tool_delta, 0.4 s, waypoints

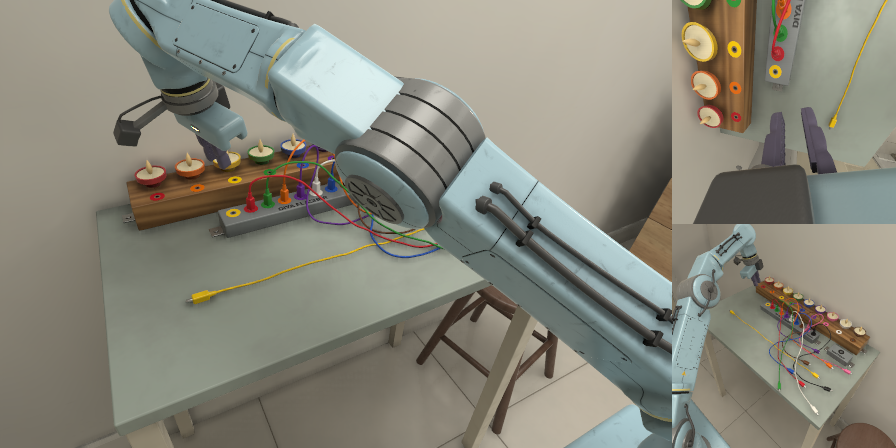R -173 285 553, 10 97 24, 75 9 -65, 18. Base. Camera 1244, 1 60 80, 100 -2 0

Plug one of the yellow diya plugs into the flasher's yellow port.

R466544487501456517500 B500500500
